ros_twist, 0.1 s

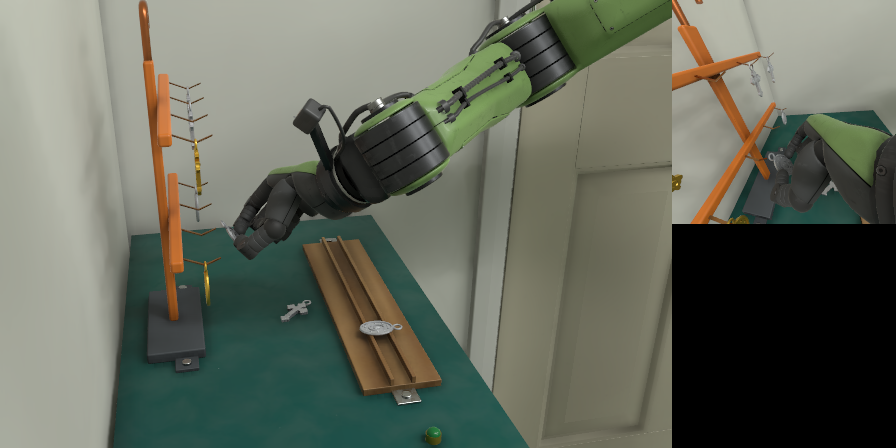R 385 -677 109, 42 -57 -70, -83 -56 -4, 10, tips 18 29 106, 17 65 108, 6 45 63, -10 43 56. Camera 980 -296 438, -84 -37 -40, -41 91 0

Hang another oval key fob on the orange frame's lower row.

twist: {linear: {x: 0.016, y: -0.020, z: -0.017}, angular: {x: 0.08, y: 0.04, z: -0.01}}
gripper: {position: 0.000}
thumb: {thumb_x: 0.000, thumb_y: 0.000, thumb_z: 0.000}
index: {index_x: 0.000, index_y: 0.000, index_z: 0.000}
middle: {middle_x: 0.000, middle_y: 0.000, middle_z: 0.000}
ring: {ring_x: 0.000, ring_y: 0.000, ring_z: 0.000}
